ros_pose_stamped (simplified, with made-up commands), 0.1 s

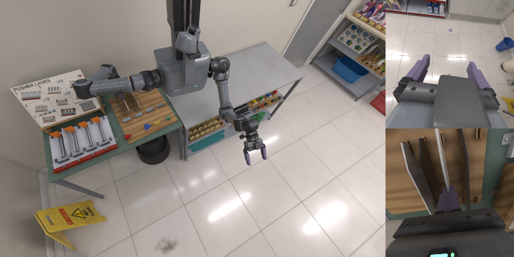R -199 -462 953, 0 0 -100, 20 -98 0, 3. L 674 219 1147, 78 0 -62, 0 -100 0, 94. Base. Camera 851 -274 2075, -46 20 -87, 34 94 4
right_pose: {position: {x: -0.1986, y: -0.4622, z: 0.9533}, orientation: {x: 0.995, y: 0.100, z: -0.002, w: 0.000}}
right_gripper: {position: 0.0029}
left_pose: {position: {x: 0.6744, y: 0.2192, z: 1.1468}, orientation: {x: 0.900, y: -0.001, z: 0.435, w: 0.000}}
left_gripper: {position: 0.0940}
base: {forward: 0.0000, left: 0.0000, turn_left: 0.000}

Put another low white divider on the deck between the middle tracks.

right_pose: {position: {x: -0.1924, y: -0.4667, z: 1.0011}, orientation: {x: 0.995, y: 0.100, z: -0.001, w: 0.000}}
right_gripper: {position: 0.0000}
left_pose: {position: {x: 0.6744, y: 0.2194, z: 1.1466}, orientation: {x: 0.901, y: -0.001, z: 0.435, w: 0.000}}
